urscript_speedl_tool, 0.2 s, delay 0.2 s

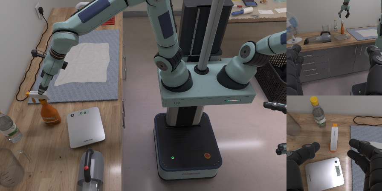R -427 688 700, -54 84 -2, -3 0 100, 69, tips 0 -47 177, 15 45 178, -15 45 178. L 460 659 455, -97 21 11, 11 -2 99, 152, tips 0 92 177, 15 -91 178, -15 -91 178. Camera 972, 0 74 67, 100 0 0

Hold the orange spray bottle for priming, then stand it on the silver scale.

speedl(in_tool([-0.010, -0.001, 0.125, 0.00, 0.00, 0.00]), a=5) # right
rq_move(174) # right
set_thumb([0.000, -0.007, 0.000]) # right
set_index([0.000, 0.014, 0.000]) # right
set_middle([0.000, 0.014, 0.000]) # right
speedl(in_tool([0.000, 0.000, 0.000, 0.00, 0.00, 0.00]), a=5) # left
rq_move(0) # left
set_thumb([0.000, 0.000, 0.000]) # left
set_index([0.000, 0.000, 0.000]) # left
set_middle([0.000, 0.000, 0.000]) # left
